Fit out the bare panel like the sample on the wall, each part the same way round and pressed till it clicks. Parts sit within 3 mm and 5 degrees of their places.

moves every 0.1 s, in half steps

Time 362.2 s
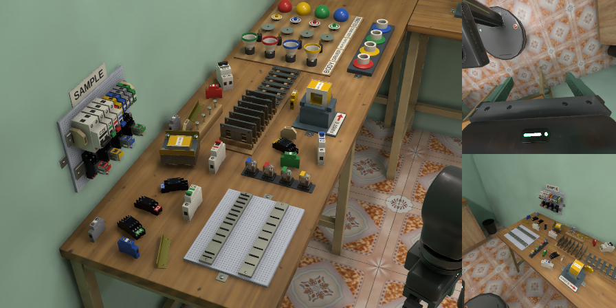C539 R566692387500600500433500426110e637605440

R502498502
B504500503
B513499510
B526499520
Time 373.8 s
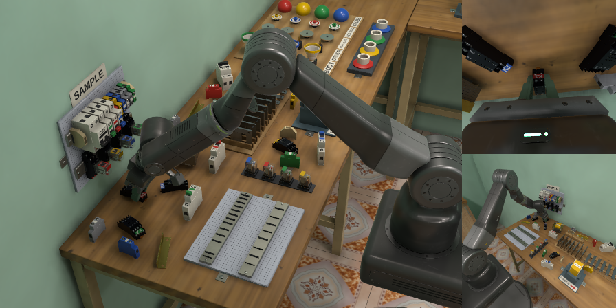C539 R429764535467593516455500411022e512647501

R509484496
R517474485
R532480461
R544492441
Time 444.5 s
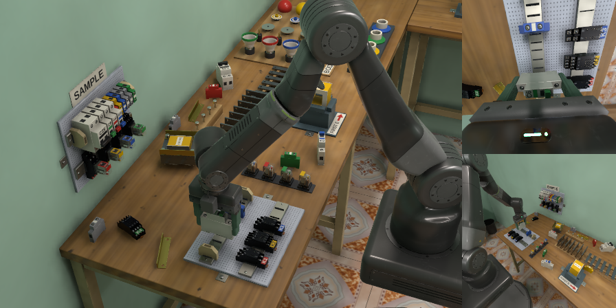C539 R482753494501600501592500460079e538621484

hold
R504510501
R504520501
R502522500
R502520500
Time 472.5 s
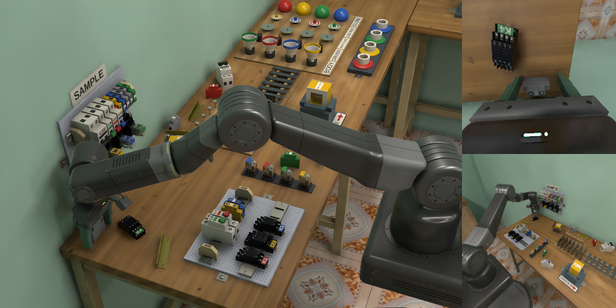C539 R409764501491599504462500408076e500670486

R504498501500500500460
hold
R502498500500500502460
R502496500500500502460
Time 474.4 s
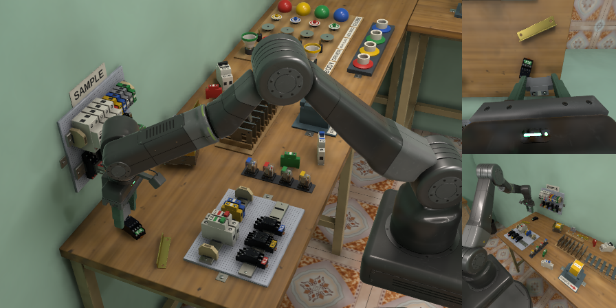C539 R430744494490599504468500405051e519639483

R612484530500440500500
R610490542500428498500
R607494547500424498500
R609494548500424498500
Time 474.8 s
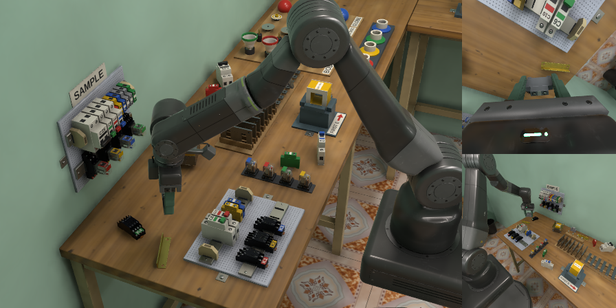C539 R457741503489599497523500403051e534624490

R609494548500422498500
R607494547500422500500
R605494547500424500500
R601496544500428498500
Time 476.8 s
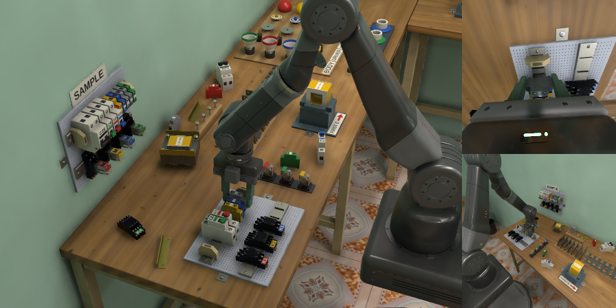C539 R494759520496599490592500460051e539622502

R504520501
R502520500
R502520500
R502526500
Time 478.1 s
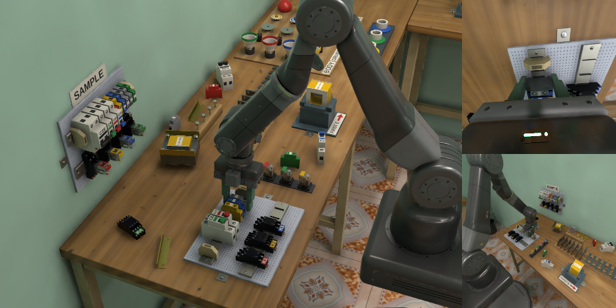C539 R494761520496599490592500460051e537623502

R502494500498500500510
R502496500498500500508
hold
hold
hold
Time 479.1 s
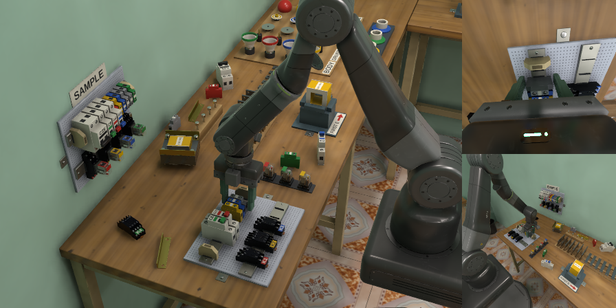C539 R494760520497599490592499460059e537623502

R502450500
R499418504500502500500
R495398513500506500507
R484404538500520500500
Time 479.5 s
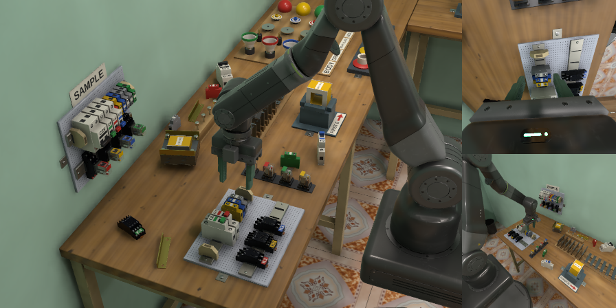C539 R493744522496599490591499458059e549615501

R471424566500536500500
R458458590500548500500
R451486603500554502500
R451498607498556502500
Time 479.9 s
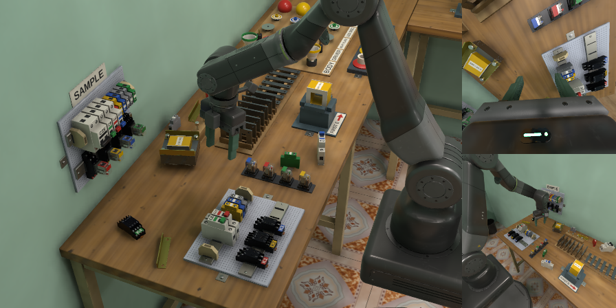C539 R484734540492599492572500430066e550616507

R451498607500556502500
R453500607500556500500
R453500607500558502500
R453500607502558502500
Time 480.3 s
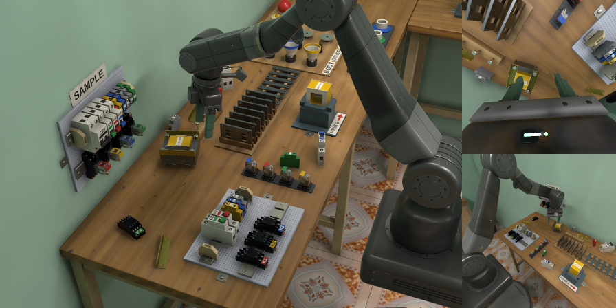C539 R472734564489599495535499406066e541624519

R453498607502556502500
R451498607502556502500
R451500605502556502500
R453510603502556500500
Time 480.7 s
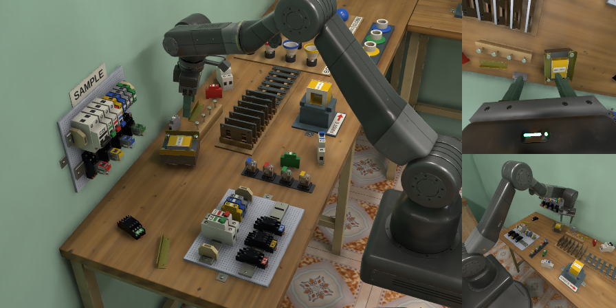C539 R460734591487599501486500401066e532637531

R455522597502552500500
R461548576502538502500
R472568550502524502500
R483560525502512502500
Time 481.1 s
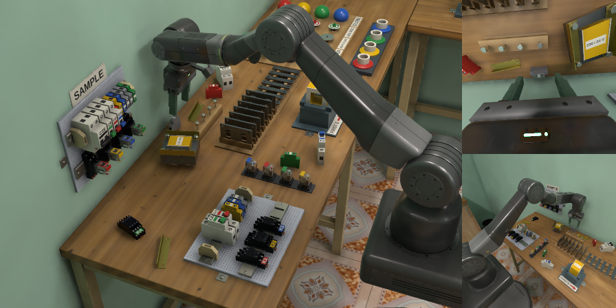C539 R452746606488599505461500408066e522654541

R491538506502504502500
R498516500
R500504498500500500500
hold
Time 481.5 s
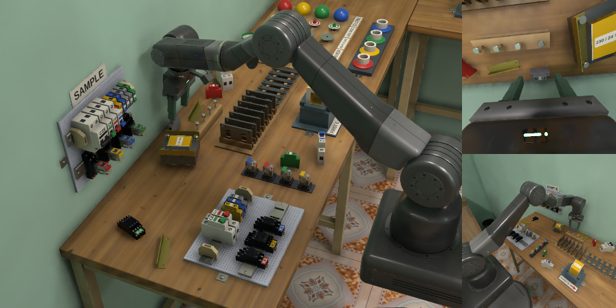C539 R451749607487599505460500408066e521658543

hold
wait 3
R501498496
R501498494
hold
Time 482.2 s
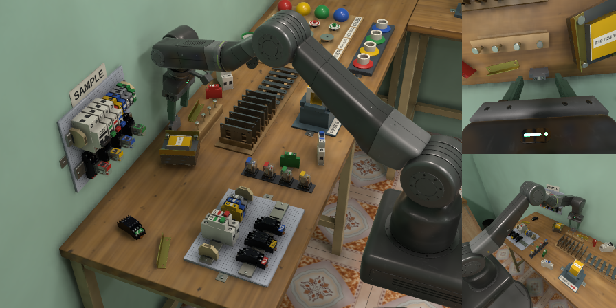C539 R451749606487599505460500408066e521658543

hold
hold
R498516500
R494536501
R492552500
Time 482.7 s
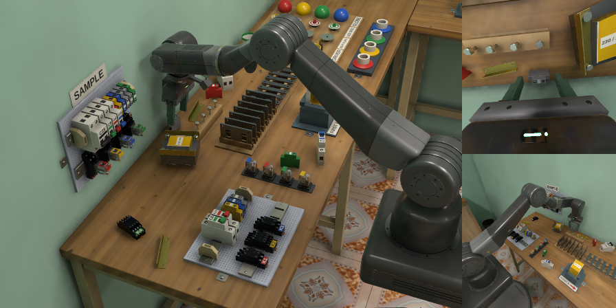C539 R450754606487599505460500408066e519660543

R494554501
R496542501
R498526500
R500512498
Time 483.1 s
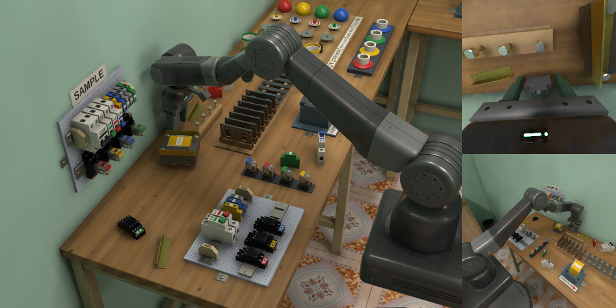C539 R448764607487599505460500408066e517666545

R500504498
hold
hold
R502498498500500500460
R502498498500500500460
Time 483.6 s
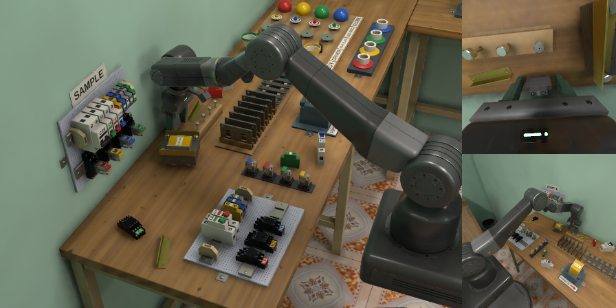C539 R448764607487599505460500408066e517667545

R502498498500500500460
R500498498500500500460
R500498498500500500490
R500498498500500500490
R502498498500500500490
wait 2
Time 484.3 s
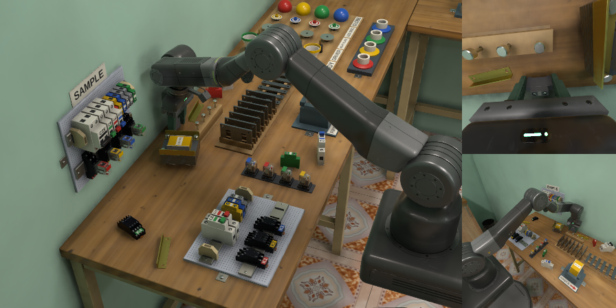C539 R448764607487599505460500408051e517667545

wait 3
R502476498
R507448495
R514414492
R519392487500498500500
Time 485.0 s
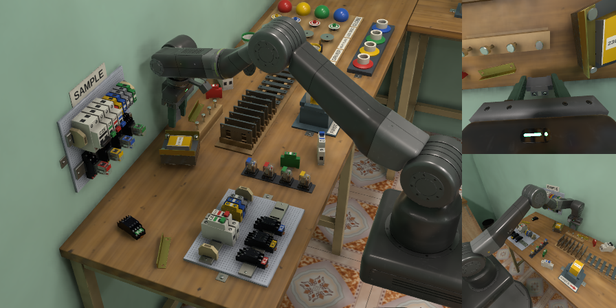C539 R450754606487599505460500408051e519660543

R526388472500488500500
R532400451500478500500
R543432425500462500500
R551464404500448500500
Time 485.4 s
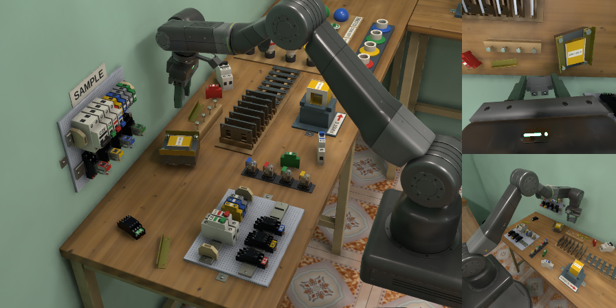C539 R457733596486599503477500403051e529641535

R555486395500444498500
R554496390500442498500
R554498390500440500500
R556498391498440500500
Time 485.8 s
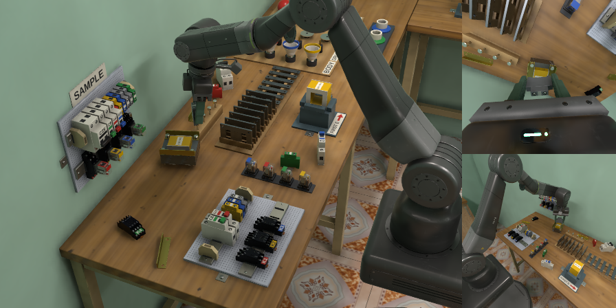C539 R469731572486599497522501402051e540626523

R558498389498440500500
R556498391500440498500
R556498391500440498500
R556500393498440500500
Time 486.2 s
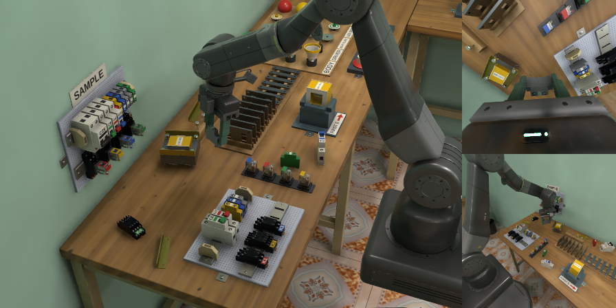C539 R481731551489599492559500419051e549617511

R558506393498440500500
R554518399500444500500
R542546421500456500500
R528566448498472500500
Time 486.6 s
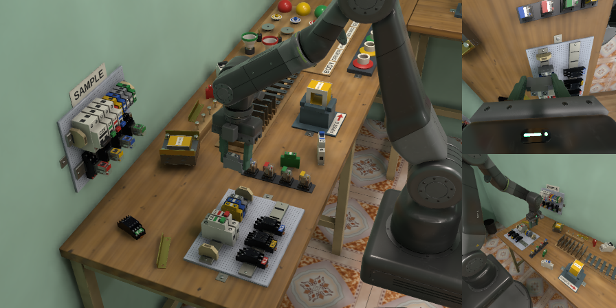C539 R494737527494599488589500455051e555613503

R513562474498486500500
R506542491500494500500
R502518498
hold
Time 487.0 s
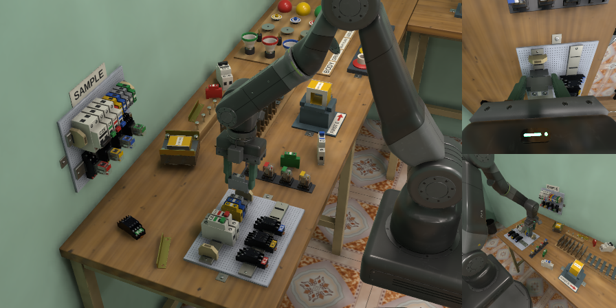C539 R495747524495599487592500461051e549616503

R502498500
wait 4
R502500500
hold
hold
R502498500
hold
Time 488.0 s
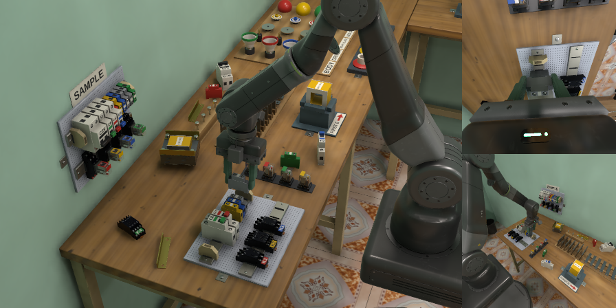C539 R495747524495599487592500461051e549616503

R502508500
R502528500
R502544500
R502550498
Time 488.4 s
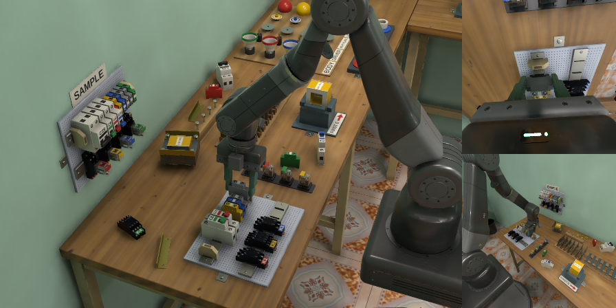C539 R495754524495599487592500461051e544618504

R502542498
R502530500
R502522500
R502518500
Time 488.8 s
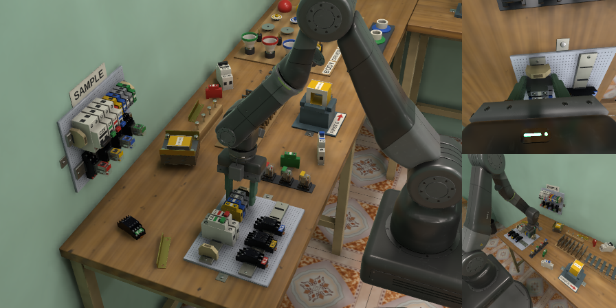C539 R496761524495599487592500461051e538622506

R502518500
R502524500
R502528500
hold
R502524500
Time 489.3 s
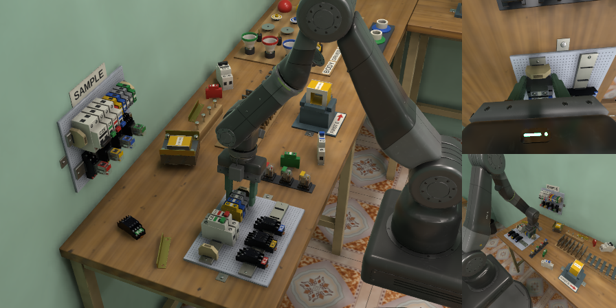C539 R495761524495599487592500461051e538623506

R502516500
R502506500
R502496500
R502492500
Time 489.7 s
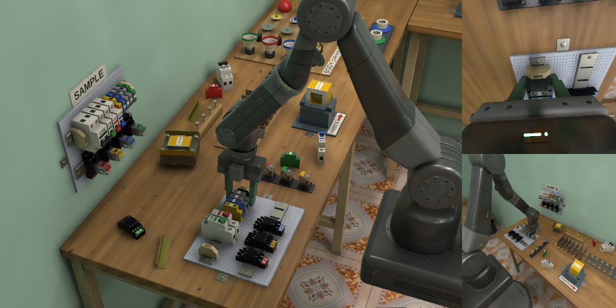C539 R495761524495599487592500461051e538623506

hold
hold
hold
R502494500500500500510
R502496500500500500508
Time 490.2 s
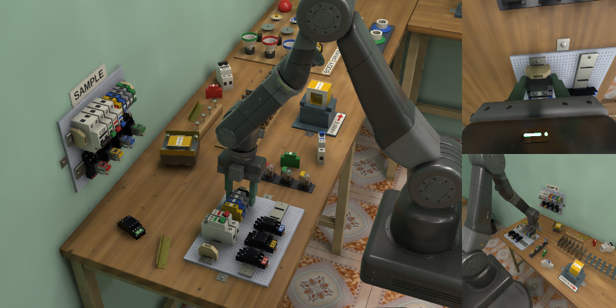C539 R495761524495599487592500461053e538622506

hold
hold
hold
hold
hold
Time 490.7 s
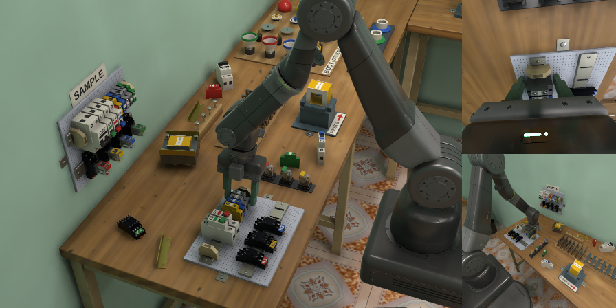C539 R495760524495599487592500461059e539622506

R502472498
R504442501
R509408508
R519392520502498500507
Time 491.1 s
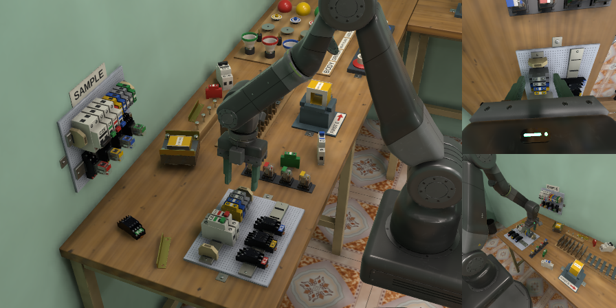C539 R496745525495599487592500461059e548616504

R544408547504494499500
R567436574507490495500
R580468591507486495500
R585492596509486496500
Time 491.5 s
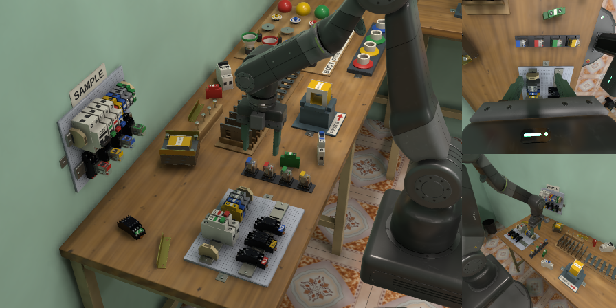C539 R511733542497600492595500469066e563609506

R587508598511486496500
R586518594511486496500
R572546579509490498500
R554572559507492497500
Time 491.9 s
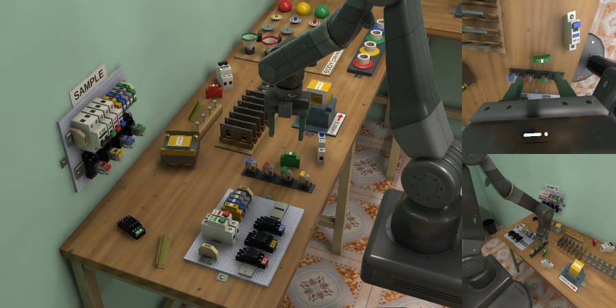C539 R527740561499600498597500477066e566610514

R530568534
R514550513502498498500
R504526501
R502508498502500500500
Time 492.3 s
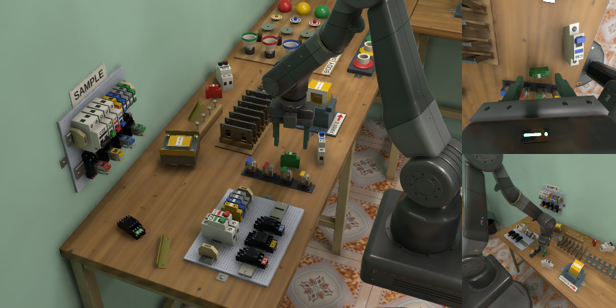C539 R530749565500600499598500479066e560615521

hold
hold
R500498498
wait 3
R501518496500498500500
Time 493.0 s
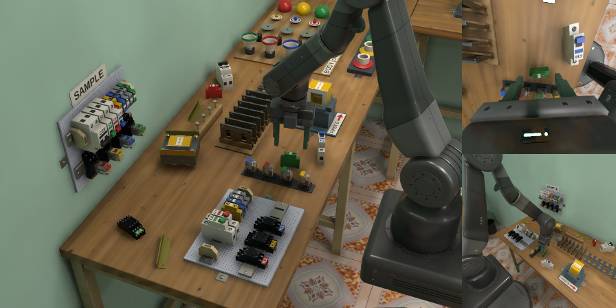C539 R530749565500600500598500479066e560614521

R501538496
R500552498
R500556498
R502546498
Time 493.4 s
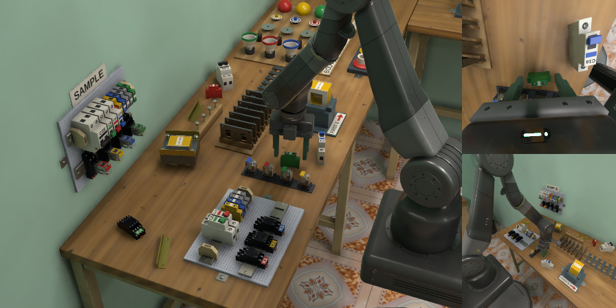C539 R530760564500600500598500480066e552620527

R502528498500500500460
R500514498500500500460
R500504498502500500460
hold
